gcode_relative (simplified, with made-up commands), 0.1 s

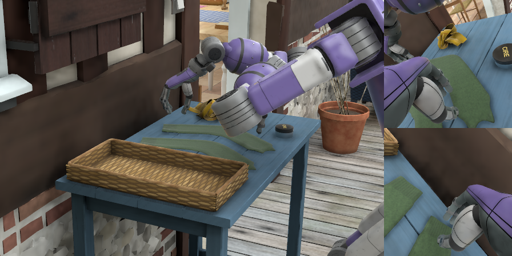R 651 -72 850, 2 1 -100, 93 37 3, 30, tips 15 24 124, 21 69 125, 4 69 125, -12 70 122. L 375 -27 850, 2 -2 -100, -82 58 -3, 30, tips 15 -25 124, 21 -69 125, 4 -69 125, -12 -70 122. Base. Camera -189 1675 1450, 39 -86 -32, -91 -41 1

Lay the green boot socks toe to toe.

T1 G91 G1 X2.7 Y4.0 Z-3.7 A0.0 B0.0 C0.0 S30.2
T2 G91 G1 X-4.1 Y0.3 Z-4.7
